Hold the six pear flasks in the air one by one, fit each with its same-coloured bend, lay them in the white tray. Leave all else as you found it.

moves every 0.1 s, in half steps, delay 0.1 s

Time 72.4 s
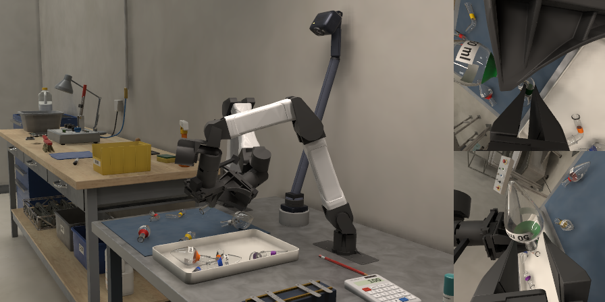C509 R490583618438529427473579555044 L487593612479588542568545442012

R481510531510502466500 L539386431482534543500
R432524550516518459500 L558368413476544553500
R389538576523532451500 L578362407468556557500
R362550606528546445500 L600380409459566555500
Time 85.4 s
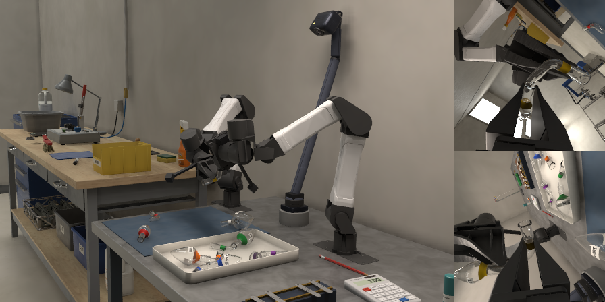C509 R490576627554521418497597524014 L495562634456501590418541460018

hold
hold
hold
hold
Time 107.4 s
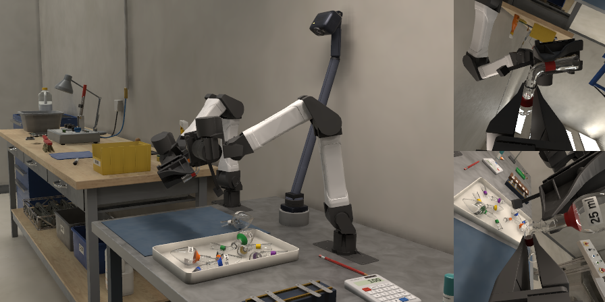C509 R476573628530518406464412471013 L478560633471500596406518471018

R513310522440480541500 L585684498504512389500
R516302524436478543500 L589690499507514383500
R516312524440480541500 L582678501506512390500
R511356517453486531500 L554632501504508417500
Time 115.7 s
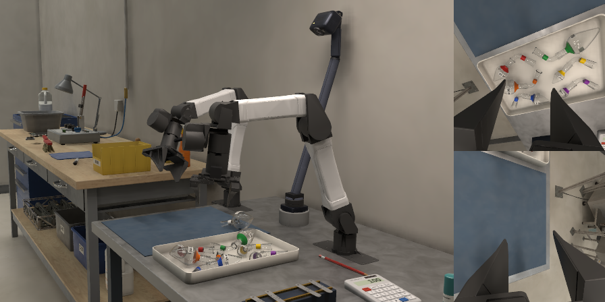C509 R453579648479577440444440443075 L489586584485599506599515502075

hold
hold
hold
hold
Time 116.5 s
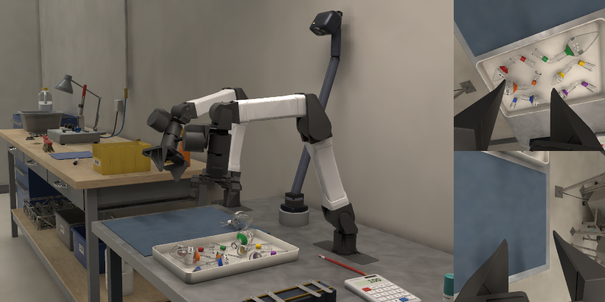C509 R453579648479577440444440443075 L489586584485599507599515504075

hold
hold
hold
hold
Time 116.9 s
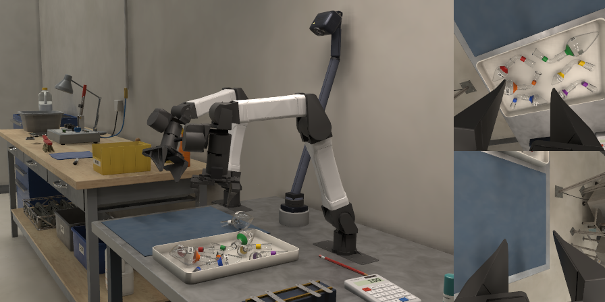C509 R453579648479577440444440443075 L489586584485599507599515504075

done
